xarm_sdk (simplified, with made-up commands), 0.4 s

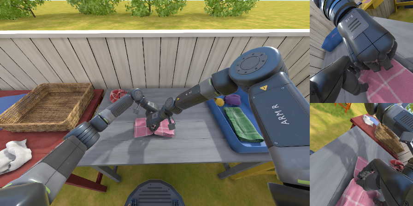R 424 9 821, 0 -1 -100, 1 100 -1, 0, tips 16 39 125, 22 52 126, 5 52 127, -13 47 121, -28 49 109. L 519 11 808, 0 1 -100, 2 100 1, 42, tips 15 -18 124, 21 -75 125, 4 -76 125, -12 -76 122, -28 -78 109. Base. Head 0 43. Camera 97 0 1383, 70 0 -71, 0 -100 0
right.set_servo_cartesian([424.5, 9.2, 820.8, -179.2, -0.1, 179.2])
right.set_gripper_position(0)
right.move_thumb(15.9, 38.9, 124.9)
right.move_index(21.7, 52.5, 126.3)
right.move_middle(5.0, 51.5, 126.8)
right.move_ring(-13.0, 47.2, 121.3)
right.move_little(-27.8, 48.9, 109.4)
left.set_servo_cartesian([519.2, 10.7, 808.5, 179.2, 0.0, 179.1])
left.set_gripper_position(373)
left.move_thumb(14.9, -18.3, 124.3)
left.move_index(20.9, -75.3, 125.3)
left.move_middle(3.9, -75.7, 125.2)
left.move_ring(-12.4, -75.9, 121.5)
left.move_little(-27.9, -77.9, 108.9)
base.move(0.0, 0.0, 0.0)
head.move(0.0, 43.0)

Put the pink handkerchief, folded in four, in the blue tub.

right.set_servo_cartesian([424.4, 9.3, 820.7, -179.2, -0.1, 179.2])
right.move_thumb(19.6, 75.3, 105.5)
right.move_index(18.7, 29.6, 115.3)
right.move_middle(5.0, 38.8, 120.0)
right.move_ring(-12.9, 47.7, 121.1)
right.move_little(-27.7, 49.4, 109.4)
left.set_servo_cartesian([518.3, 11.4, 799.1, 179.2, 0.0, 179.1])
left.set_gripper_position(377)
left.move_thumb(14.8, -17.7, 124.4)
left.move_index(20.9, -75.5, 125.6)
left.move_middle(4.0, -75.6, 125.4)
left.move_little(-28.3, -77.1, 109.2)
base.move(0.0, 0.1, 0.0)
